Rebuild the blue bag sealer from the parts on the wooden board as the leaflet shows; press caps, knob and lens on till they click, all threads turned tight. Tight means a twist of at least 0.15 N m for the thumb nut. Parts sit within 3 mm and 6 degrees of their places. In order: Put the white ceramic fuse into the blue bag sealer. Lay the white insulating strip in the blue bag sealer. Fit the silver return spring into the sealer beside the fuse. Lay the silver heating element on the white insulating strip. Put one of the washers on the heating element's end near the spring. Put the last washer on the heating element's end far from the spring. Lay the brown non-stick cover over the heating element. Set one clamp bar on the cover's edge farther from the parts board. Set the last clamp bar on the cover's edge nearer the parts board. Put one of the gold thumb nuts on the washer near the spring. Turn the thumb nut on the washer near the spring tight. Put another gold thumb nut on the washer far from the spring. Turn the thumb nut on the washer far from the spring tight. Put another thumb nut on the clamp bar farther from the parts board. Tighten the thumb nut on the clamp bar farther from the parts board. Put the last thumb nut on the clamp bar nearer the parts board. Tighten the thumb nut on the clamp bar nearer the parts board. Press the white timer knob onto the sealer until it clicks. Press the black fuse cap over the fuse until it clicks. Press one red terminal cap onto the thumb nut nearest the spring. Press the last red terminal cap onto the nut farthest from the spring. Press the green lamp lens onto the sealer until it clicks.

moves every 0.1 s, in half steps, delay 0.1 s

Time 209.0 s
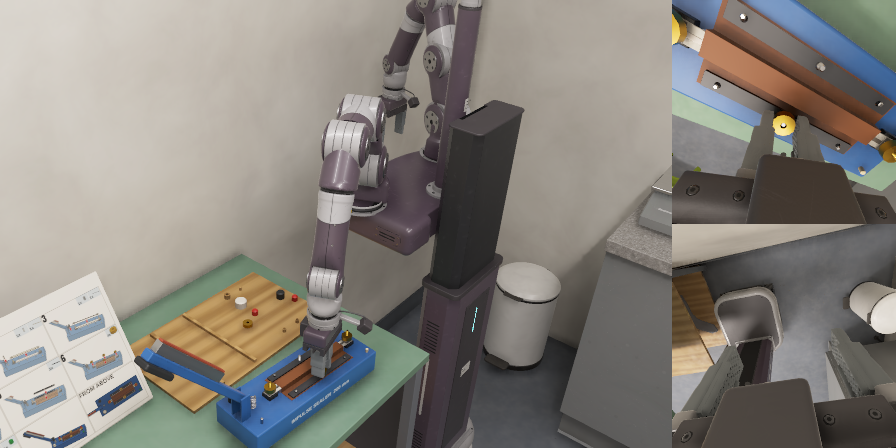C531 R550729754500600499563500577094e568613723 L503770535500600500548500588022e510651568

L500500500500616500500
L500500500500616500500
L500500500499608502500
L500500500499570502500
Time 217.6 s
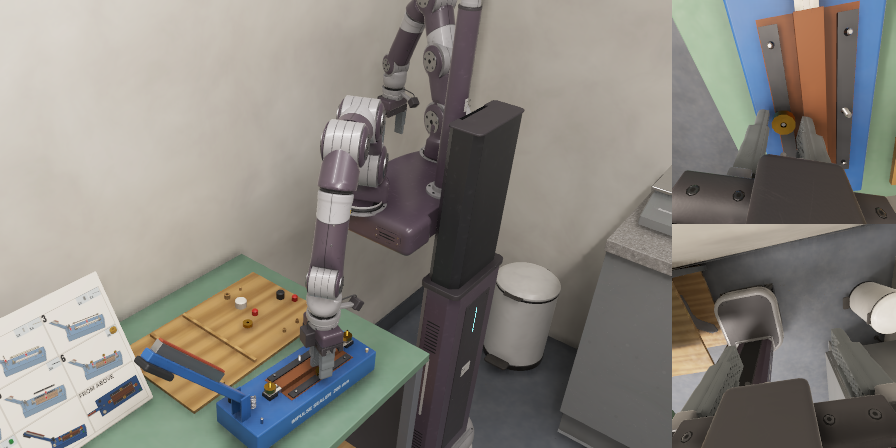C531 R549729754500600500563500577094e568613723 L503770535500600500436500577031e510651567

L502498501500384500500
L501498502500384500500
Re500500500 L499498502498384499500e502504507
L499498502498386499500
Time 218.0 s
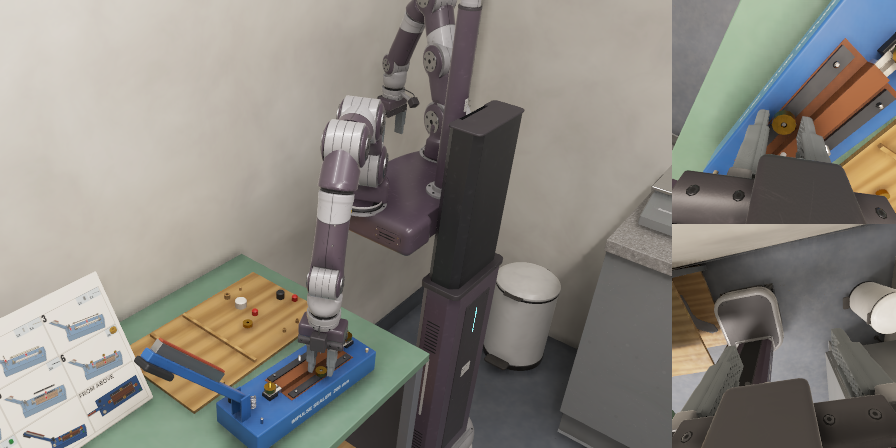C531 R549729754500600500563500577094e568613723 L503770535500600500401500514031e510651567

L499498502500386500500
L501498502500384500500
L502500501500386500500
L500500500500386500500
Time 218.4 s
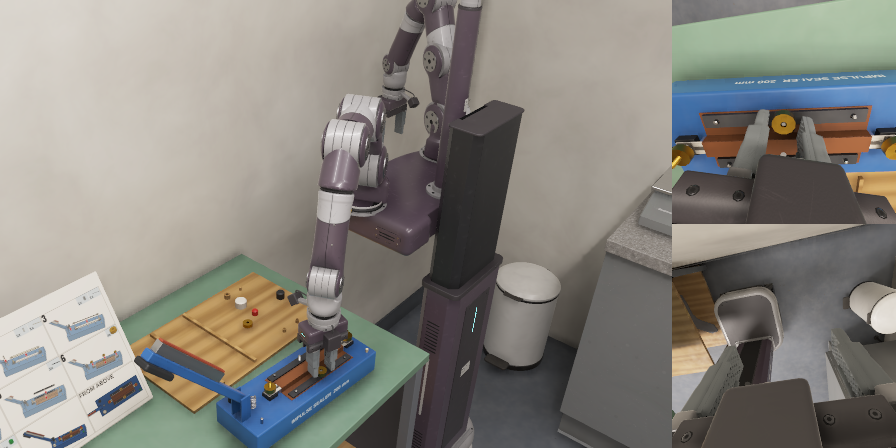C531 R549729754500600500563500577094e568613723 L503770535500600500423500436031e510651568

L500498500500384500500
L499498502498384499500
L499498502498384499500
L499500502500384500500
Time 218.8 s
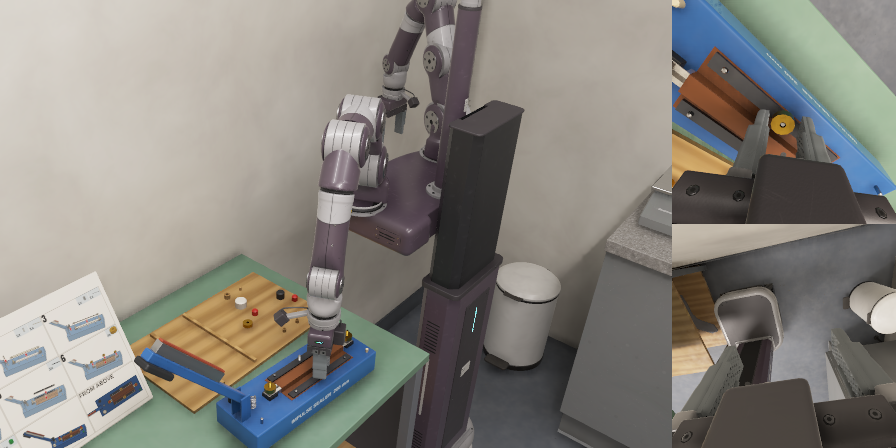C531 R549729754500600500563500577094e568613723 L503770535500600500507500400031e510651568

L501500502500386500500
L502500501500390500495
L500498500500428500500
L499498502500468500495
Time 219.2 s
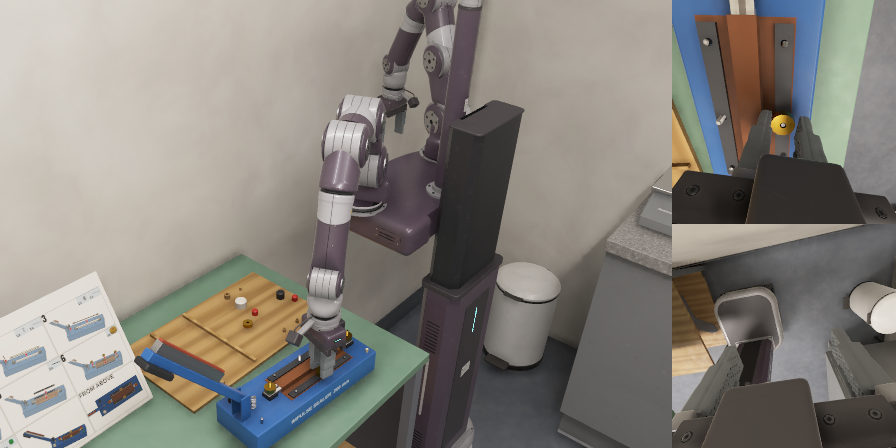C531 R549729754500600500563500577094e568613723 L503770535500600500570500429026e510651568

L499498502498498499500
L502498501498518499495
L502498501500554500500
L502498501500590500500
